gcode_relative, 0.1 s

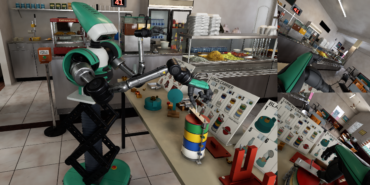R 669 -308 284, 20 9 -98, 88 41 22, 40, tips 15 19 124, 24 74 126, 6 74 125, -10 41 65, -22 39 58. L 404 380 531, 90 40 -17, 36 -91 -21, 96, tips 15 12 123, 21 -106 124, 4 -106 125, -13 -107 122, -28 -104 102. Base. Camera 597 -1214 646, -21 91 -35, 97 24 2

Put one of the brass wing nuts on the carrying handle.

T1 G91 G1 X-0.5 Y-0.3 Z4.8
